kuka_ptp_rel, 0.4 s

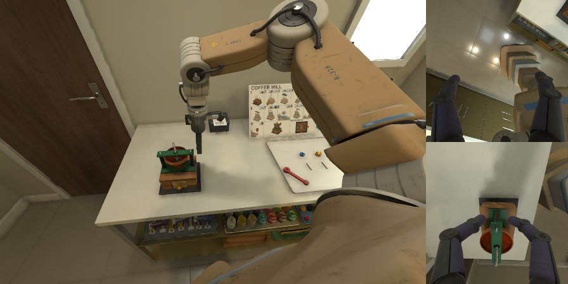R joints 120 22 -125 86 -68 25 4, 458 -254 200, 4 -1 -100, -85 53 -4, 38, tips 0 -28 146, 0 27 146. L joints 170 22 -142 100 -77 65 -130, 317 298 438, 0 0 -100, 0 -100 0, 126, tips 0 75 146, 0 -74 147. Torso joints 517. Base. Head -36 42. Camera 88 -49 593, 60 -44 -67, -58 -81 0

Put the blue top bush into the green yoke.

R: PTP_REL {A1 -0.04, A2 16.23, A3 1.86, A4 11.61, A5 -3.48, A6 -9.33, A7 22.18}
R: GRIP(38.6)
